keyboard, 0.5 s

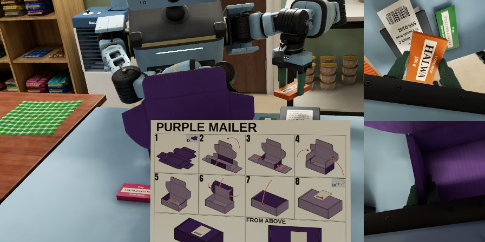R 87 653 1065, 4 87 -49, -100 2 -4, 9. L 281 545 1177, 0 100 0, -63 0 78, 57. Base. Camera 695, -5 47 88, 99 10 0

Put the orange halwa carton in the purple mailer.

R> x8 L> x10 B 11 -12 5.9
